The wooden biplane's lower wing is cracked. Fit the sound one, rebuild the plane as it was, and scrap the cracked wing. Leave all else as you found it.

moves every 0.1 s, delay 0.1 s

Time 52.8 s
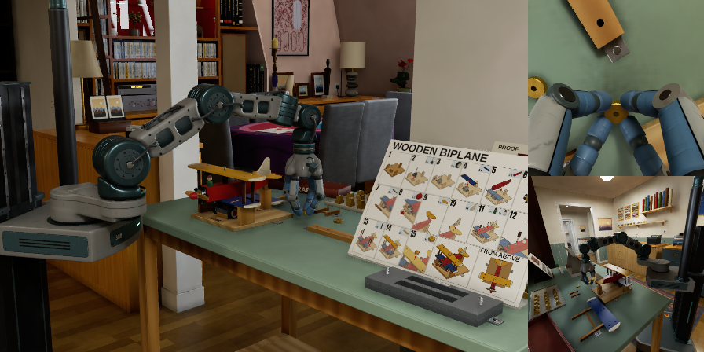C510 R528604669500600500416500554020t500481657i520500658m500520658r481500657e467526632

R499508499t500506497i490501495m499489495r510501495
Rt500505498i492501496m499491496r509501496
R500500500i492501496m499491496r509501496
Ri492501496m499491496r509501496
Ri492501496m499491496r509501496
hold
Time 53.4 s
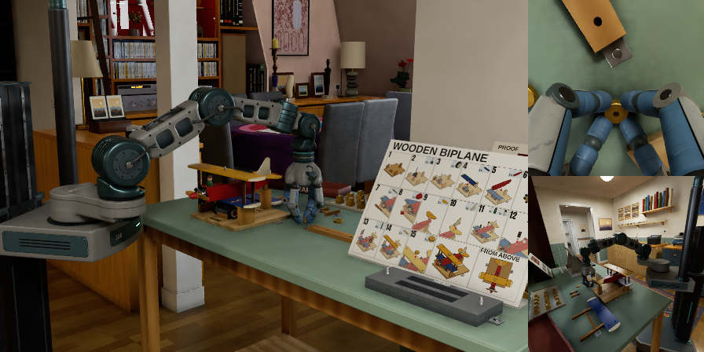C510 R528609669500600500416500554020t500481657i520500657m500520657r481500657e467528632

Rt500503499i496500498m500495498r504500498
Rt500499500i500500501m500499500r499500500
R500500500t500498500i502500500m500502500r498500500
Rt500496500i504500500m500504500r496500500
Rt500494500i506500500m500506500r494500500
Ri505500500r495500500
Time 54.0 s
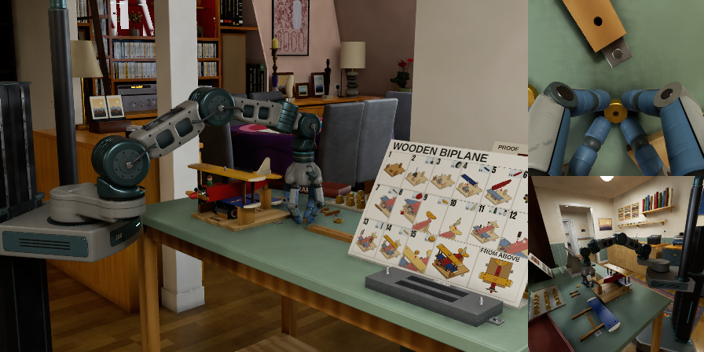C510 R528609669500600500416500554024t500478658i522500658m500522658r478500657e467528632

Rt500497500r497500500
Rm500502500
R500495500
R500487500
R499475500
